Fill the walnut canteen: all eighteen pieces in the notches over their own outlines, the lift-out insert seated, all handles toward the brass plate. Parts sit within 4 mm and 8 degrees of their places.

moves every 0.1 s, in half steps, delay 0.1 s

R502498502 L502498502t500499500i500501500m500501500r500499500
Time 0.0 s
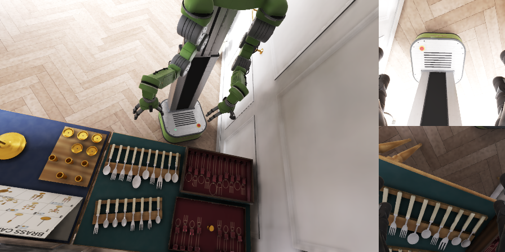C562 R492721371500600500596500528126t518426647i518574647m482574647r482426647e528686432 L596721379500600500404500472126t518574647i518426647m482426647r482574647e621682448

R498498500498500500500 L504500502500492500500t500494500i500506500m500506500r500494500
R494496495496500502500 L508504499500482500500t500488500i500512500m500512500r500488500
R491496493496502504500 L510508497500472500500t500489500i500512500m500512500r500488500
R489496491496502504500 L512508497500466500500t500491500i500511500m500511500r500489500
R487494491494502503500 L514510497500462500500t500494500i500511500m500511500r500489500
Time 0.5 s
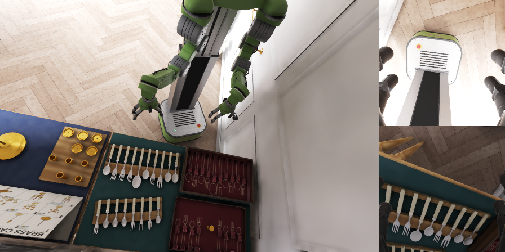C562 R490721369499600498596502527126t518426647i518574647m482574647r482426647e528688431 L598723378500600500411500455105t518561647i518440647m482440647r482560647e621684447

R485492491491502505500e496504496 L516510495498460500500t500495500i500511500m500511500r500489500
R481492490491504505500e496502496 L518512496498456500500t500495500i500511500m500511500r500489500e504506500
R479492490491504505500e495506493 L518512496500454500500t500493500i500511500m500511500r500489500e504496502
R477492490491504505500e494504495 L521512494500450500500t500492500i500511500m500511500r500489500
R475494490491504505500e494504495 L521514494500448500500t500491500i500512500m500512500r500488500e502506498
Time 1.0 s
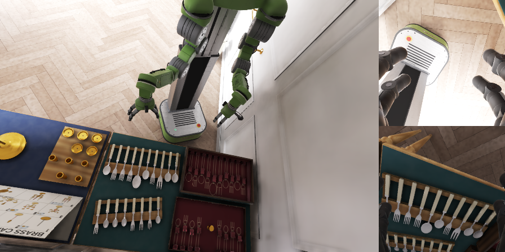C562 R484719365494599491597508524126t518426647i518574647m482574647r482426647e526689430 L603726376500600500436500423079t518551647i518456647m482456647r482544647e622685447

R473490491491506507500e494498495 L523512494500446500500t500491500i500512500m500512500r500488500e504504498
R468488493491506507500e494502497 L523512494500446500500t500491500i500512500m500512500r500488500e504498500
R466490495489506507500 L522514496498444500500t500492500i500512500m500512500r500488500
R464488495489508507500 L522516496498442500500t500490500i500513500m500513500r500487500
R462488497491510509500 L525516494500440500500t500488500i500512500m500512500r500488500
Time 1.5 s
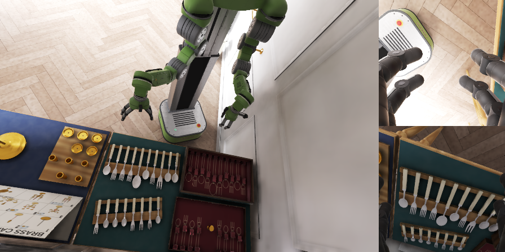C562 R477718362489598484597514519126t518426647i518574647m482574647r482426647e525689429 L608729374500600500476500403051t518539647i518472647m482472647r482528647e623686447

R462486497491508509500 L525516494500440500500t500488500i500506500m500506500r500494500
R460488498491508509500 L527516494500438500500t500487500i500505500m500505500r500495500
R458486500489510507500 L524516496500438500500t500496499i500503499m500503499r500497499
R459486508491510505500 L526516496500438498500t500490497i500517494m500517494r500483494
R464490517496510504500 L526516496500438498500t500497500i500501500m500501500r500499500
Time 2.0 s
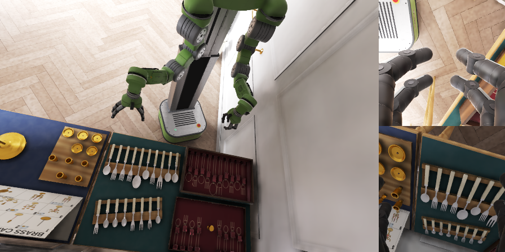C562 R465714361481595477597522508126t518426647i518574647m482574647r482426647e521692426 L615734372500600500536500407021t518522646i518485646m482485646r482515646e625693446

R468492525500510502500 L526516496500438500500t500497501
R469492527500512502500 L526516496498438500500t500500501i500497501m500497501r500503501
R471492528500512502500 L526516498500440500500t500498500i500496501m500496501r500504501
R471494528500512500500 L526514498500440500500
R469494527500510500500 L524516498500440500500t500499500
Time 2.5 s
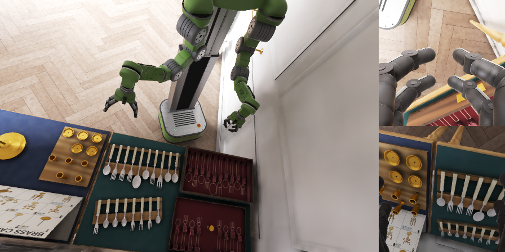C562 R456713367478595478597522498126t518426647i518574647m482574647r482426647e519691427 L621739371500600500580501440018t518518646i518483646m482483646r482517646e626698445

R469494529500510500500 L524514498498442500500
R471492531500512500500 L524514498500444500500
R473492532500512500500 L524514498500446500500
R475492530500510502500 L522514500500448498500
R475494530500510502500 L522512500500450498500
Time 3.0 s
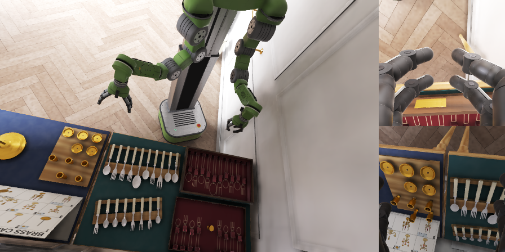C562 R448711374476595480597522489126t518426647i518574647m482574647r482426647e516691427 L627743370500600500599500486019t518518646i518482647m482482647r482518647e628702444

R475494530502510500500 L520512500500452500500
R477496530502510500500 L520512500500456500500
R479494528500510500500 L518510502498460500500
R482494526500508500500 L518510502498462500500
R484494525500508502500 L516508501500464500500
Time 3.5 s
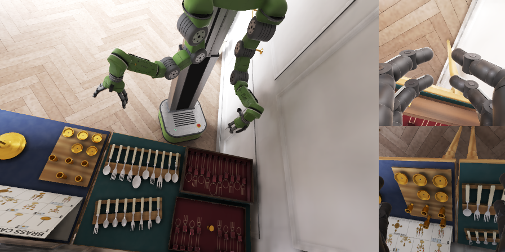C562 R442711381475595483596522481126t518426647i518574647m482574647r482426647e514690428 L631746370500600500598500522019t518518646i518482647m482482647r482518647e629704444

R486496523500508502500 L514508501500468500500
R490496517 L510504501500478500500
R495496510500502500500 L506502503
hold
hold
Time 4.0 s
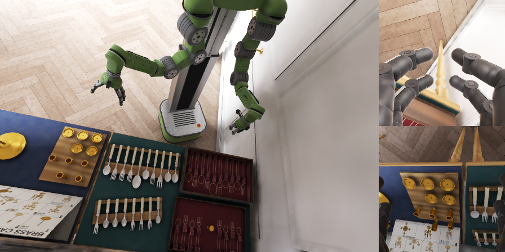C562 R439710384474595484595523477126t518426647i518574647m482574647r482426647e513690428 L634747370500600500591500541019t518518646i518482647m482482647r482518647e630706444

hold
hold
R504498504
L502498504
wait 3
B500499499
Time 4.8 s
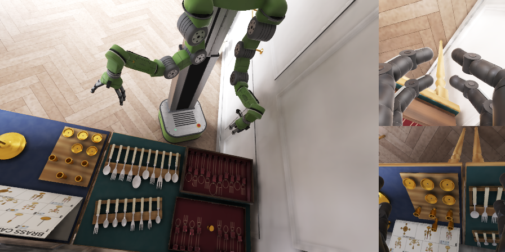C562 R440710385474595484595523477126t518426647i518574647m482574647r482426647e513690429 L634747370500600500591500541019t518518646i518482647m482482647r482518647e630706444

B502494494
B506485485
R498500502 B510475475
B513465465
B516456456
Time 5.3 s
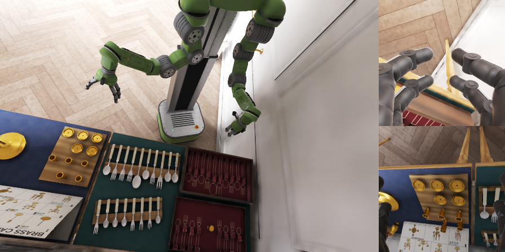C562 R427709389472595486593523471126t518426647i518574647m482574647r482426647e502690427 L620747361499600500594500535019t518518646i518482647m482482647r482518647e619706435

B518448449
B519443444
B520440441
B520439439
B520439440
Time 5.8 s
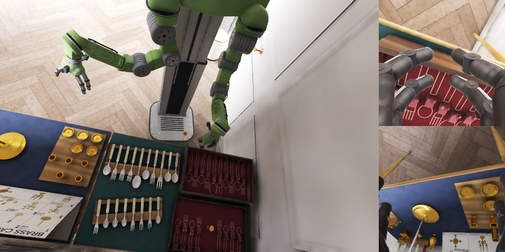C562 R386710403470595492585523453126t518426647i518574647m482574647r482426647e468690426 L569747337500600500599500515019t518518646i518482647m482482647r482518647e585706410

B519441442
B518446446
B517453452
B515460460
B511469469
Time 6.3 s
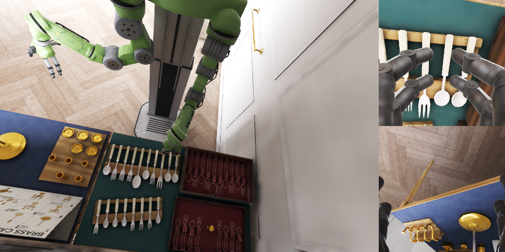C562 R351710424470595497575522438126t518426647i518574647m482574647r482426647e438689431 L520747326501600500600499496019t518518646i518482647m482482647r482518647e549706394

B507479479
B504490490
hold
hold
hold
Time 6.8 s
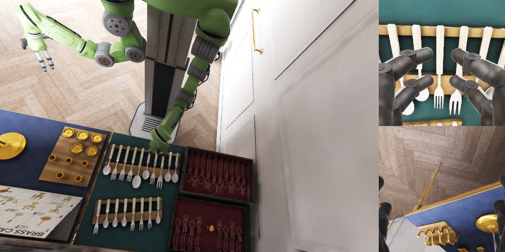C562 R346709429469595498573523435126t518426647i518574647m482574647r482426647e432689433 L510747325500600500600500493019t518518646i518482647m482482647r482518647e541706392

hold
hold
hold
hold
hold
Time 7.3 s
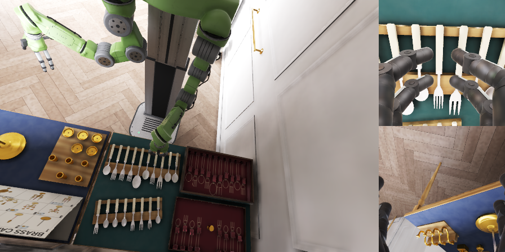C562 R345710429469595498573522435126t518426647i518574647m482574647r482426647e431690433 L510747324500600500600500493019t518518646i518482647m482482647r482518647e541706392

hold
hold
L500518496
L497540492
L497558490
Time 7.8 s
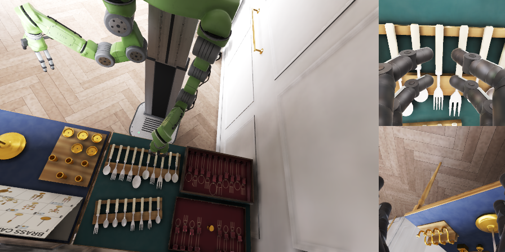C562 R346710429469595498573523435126t518426647i518574647m482574647r482426647e431690433 L510750324500600500600500493019t518518646i518482647m482482647r482518647e541706391

L497564490498502502500
L499558492
L501544494
L500522496
hold
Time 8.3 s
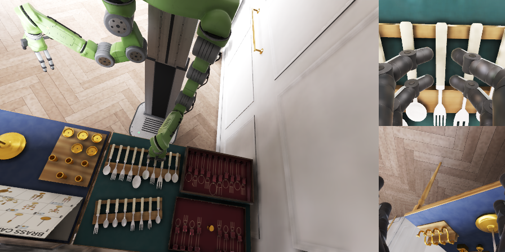C562 R346710429469595498573523435126t518426647i518574647m482574647r482426647e431690433 L509764321500600500600500492019t518518646i518482647m482482647r482518647e541710391

hold
hold
L502514502
L502530502
L502532502
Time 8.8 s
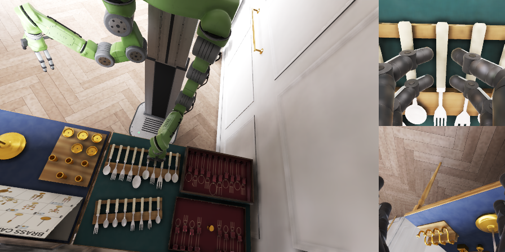C562 R346710429469595498573523435126t518426647i518574647m482574647r482426647e431690433 L509767321500600500600500492019t518518646i518482647m482482647r482518647e541711391

L502522502
L502510502
hold
hold
hold
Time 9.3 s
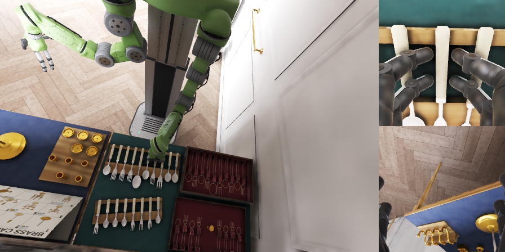C562 R346710429469595498573523435126t518426647i518574647m482574647r482426647e431690433 L509770321500600500600500492019t518518646i518482647m482482647r482518647e541711391

Lt500498500i500503500m500503500r500497500
Lt500495500i500505500m500505500r500495500
Li500505500m500505500r500495500
Lt500495500i500505500m500505500r500495500
Lt500500501i500503500m500505500r500495500
Lt500497499i500505498m500505498r500495498
Lt500493496i500511495m500510495r500490495
